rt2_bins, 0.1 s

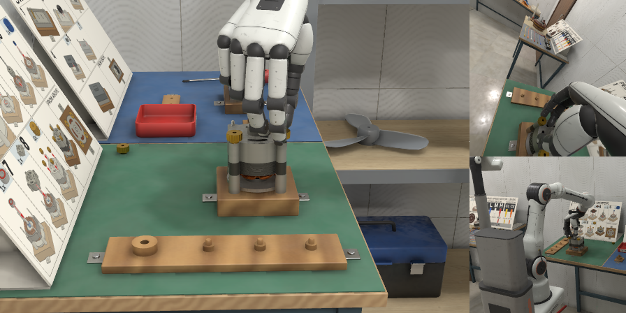R 582 6 129, -1 0 -100, 51 86 0, 29, tips 21 42 177, 35 98 179, 9 87 177, -14 57 94, -30 56 84. Camera 730 882 450, -9 -92 -39, -100 10 0

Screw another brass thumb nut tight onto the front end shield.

0 133 136 128 128 128 128 207 128 128 128 128 127 128 128 128 128 128 128 128 128 128 128
